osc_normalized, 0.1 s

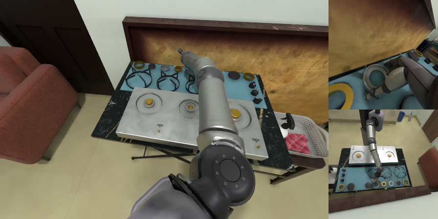R 528 -645 742, 37 -16 -91, -37 -93 0, 60, tips 12 -11 103, 12 87 105, 5 37 62, -8 34 55. Base. Head -40 55. Camera 106 -49 1294, 44 -37 -82, -64 -77 0

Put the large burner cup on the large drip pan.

[0.001, -0.001, -0.010, 0.000, 0.000, 0.000, -0.49, 0.000, 0.000, 0.000, 0.000, 0.000, 0.000, 0.000, 0.000, 0.000, 0.000, 0.000, 0.000, 0.000, 0.000, 0.000, 0.000, 0.000]
